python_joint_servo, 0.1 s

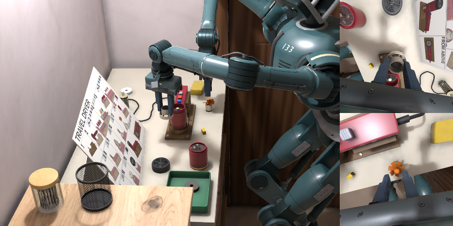R joints 129 23 -124 116 -62 62 90, 369 -78 87, 0 -1 -100, -25 -97 1, 27. L joints 114 22 -110 75 -65 85 106, 533 109 144, 0 -1 -100, 84 -54 1, 30. Torso joints 277. Base. Camera 561 1622 1077, -2 -85 -53, -100 7 -7
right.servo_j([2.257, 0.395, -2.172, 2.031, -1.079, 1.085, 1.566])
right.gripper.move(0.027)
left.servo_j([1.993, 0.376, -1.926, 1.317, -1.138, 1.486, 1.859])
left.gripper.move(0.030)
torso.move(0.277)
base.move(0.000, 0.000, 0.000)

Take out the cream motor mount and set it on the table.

right.servo_j([2.257, 0.396, -2.172, 2.031, -1.079, 1.085, 1.566])
left.servo_j([1.896, 0.426, -1.937, 1.293, -1.215, 1.427, 1.566])
left.gripper.move(0.022)
